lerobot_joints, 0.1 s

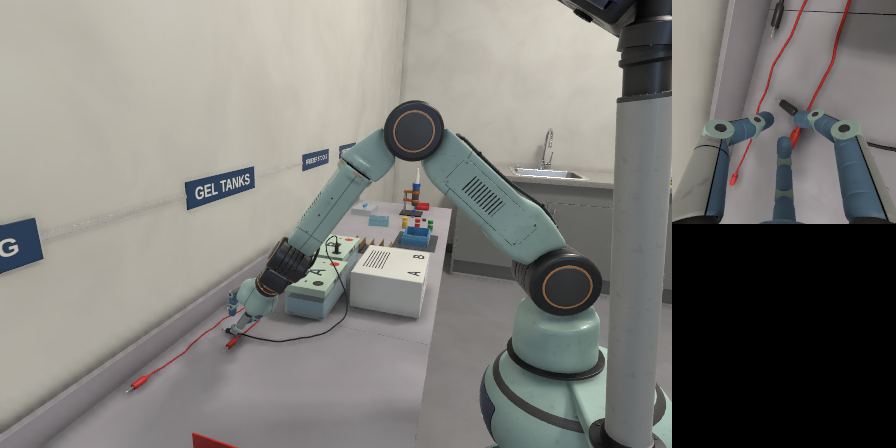R joints -10 33 103 81 -17 117, 618 45 57, 62 -17 -77, -75 18 -64, 28, tips 0 -22 146, 19 11 147, -19 11 146. Torso joints 220. Base. Camera 163 737 542, 28 -91 -29, -95 -31 3
{"j1.pos": -9.9, "j2.pos": 32.6, "j3.pos": 103.3, "j4.pos": 80.6, "j5.pos": -17.2, "j6.pos": 117.4, "grip.pos": 19, "thumb_x.pos": 0.0, "thumb_y.pos": -21.6, "thumb_z.pos": 146.5, "index_x.pos": 19.1, "index_y.pos": 10.7, "index_z.pos": 146.9, "middle_x.pos": -18.7, "middle_y.pos": 11.2, "middle_z.pos": 146.4, "t1.pos": 220.3, "forward.pos": 0.0, "left.pos": 0.0, "turn_left.pos": 0.0}

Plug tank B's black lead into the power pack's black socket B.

{"j1.pos": -9.9, "j2.pos": 33.0, "j3.pos": 103.4, "j4.pos": 78.1, "j5.pos": -17.3, "j6.pos": 120.9, "grip.pos": 19, "thumb_x.pos": 0.0, "thumb_y.pos": -21.4, "thumb_z.pos": 146.5, "index_x.pos": 19.0, "index_y.pos": 10.6, "index_z.pos": 146.9, "middle_x.pos": -18.6, "middle_y.pos": 11.2, "middle_z.pos": 146.4, "t1.pos": 220.3, "forward.pos": -0.1, "left.pos": -0.1, "turn_left.pos": 0.0}
